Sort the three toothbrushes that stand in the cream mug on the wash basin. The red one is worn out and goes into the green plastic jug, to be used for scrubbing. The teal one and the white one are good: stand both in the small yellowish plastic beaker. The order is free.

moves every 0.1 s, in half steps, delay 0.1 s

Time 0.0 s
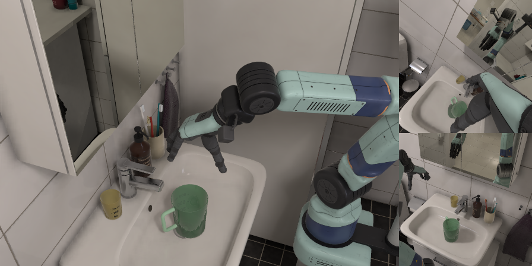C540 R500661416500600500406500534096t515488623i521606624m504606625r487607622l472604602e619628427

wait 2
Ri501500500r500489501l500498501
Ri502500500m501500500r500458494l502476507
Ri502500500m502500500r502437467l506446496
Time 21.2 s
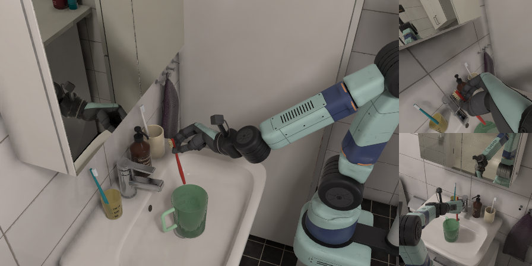C540 R486701467416554491488498599005t515537625i524557625m506557626r490542556l478542551e613623450

R512514460497500495500
R506508478
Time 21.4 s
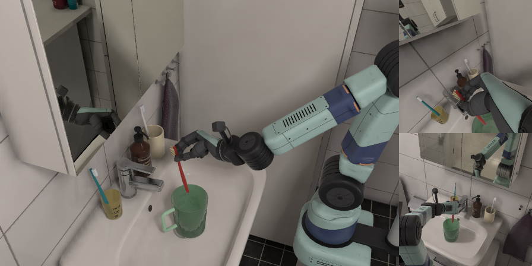C540 R487702463417555491488500599005t515537625i524557625m506557626r490542556l478542551e613623450

R502504491
hold
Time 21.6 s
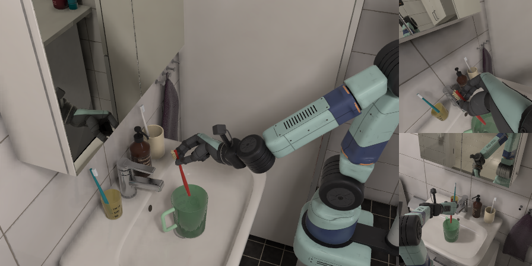C540 R488702462418556490488500599005t515537625i524557625m506557626r490542556l478542551e613623451

hold
R498516501499500498500
R498536501501500496500
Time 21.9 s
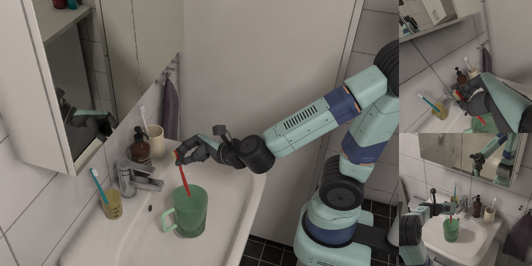C540 R487702462418556490488500599005t515537625i524557625m506557626r490542556l478542551e613623451

R498566501502500493500
R498584501502498491500
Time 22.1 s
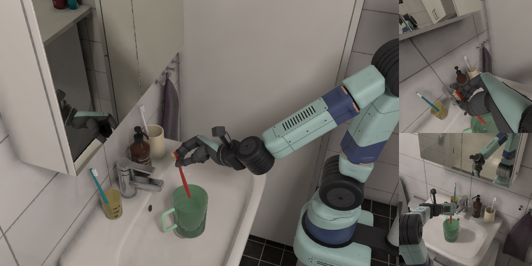C540 R487706462419557490488500599005t515537625i524557625m506557626r490542556l478542551e608623452

R498598501501498489500
R498602499501498487500
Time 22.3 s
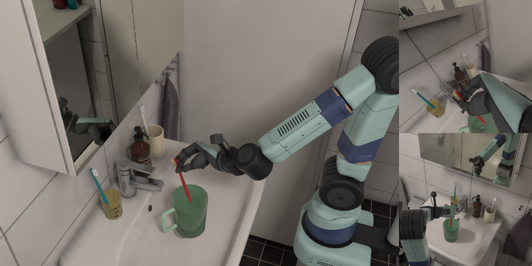C540 R487714462420559490488499599005t515537625i524557625m506557626r490542556l478542551e600622455

R498602499503500487500
R496596501503500487500
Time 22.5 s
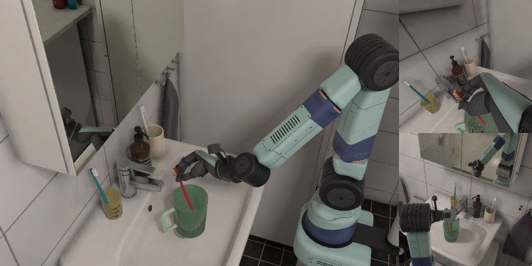C540 R487723462423563490487500599005t515537625i524557625m506557626r490542556l478542551e591623458

R498582501
R498566501502500491500
